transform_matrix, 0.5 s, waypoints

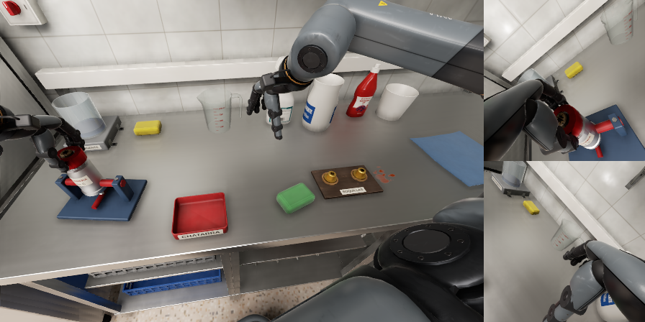R 482 -252 226, 0 0 -100, 100 5 0, 96, tips 17 -13 122, 29 106 123, 6 107 125, -18 107 121. L 591 202 185, -1 -1 -100, -97 24 1, 51, tips 16 -13 124, 27 -80 125, 6 -81 125, -13 -42 58. Base. Head -24 46. Camera 124 -32 512, 64 -28 -72, -40 -92 0
right matrix: -0.047 0.999 -0.004 0.482 0.999 0.047 -0.004 -0.252 -0.003 -0.004 -1.000 0.226; gripper: 0.096; thumb: 0.017 -0.013 0.122; index: 0.029 0.106 0.123; middle: 0.006 0.107 0.125; ring: -0.018 0.107 0.121
left matrix: -0.240 -0.971 -0.014 0.591 -0.971 0.240 -0.006 0.202 0.009 0.012 -1.000 0.185; gripper: 0.051; thumb: 0.016 -0.013 0.124; index: 0.027 -0.080 0.125; middle: 0.006 -0.081 0.125; ring: -0.013 -0.042 0.058
base: 0.000 0.000 0.000
head: -0.415 0.802

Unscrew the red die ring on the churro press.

right matrix: -0.046 0.999 -0.004 0.481 0.999 0.046 -0.004 -0.253 -0.003 -0.004 -1.000 0.226
left matrix: 0.749 -0.663 -0.008 0.592 -0.663 -0.749 0.004 0.203 -0.008 0.002 -1.000 0.186; gripper: 0.036; thumb: 0.020 -0.039 0.119; index: 0.026 -0.065 0.123; middle: 0.006 -0.066 0.122; ring: -0.013 -0.042 0.057
head: -0.412 0.801
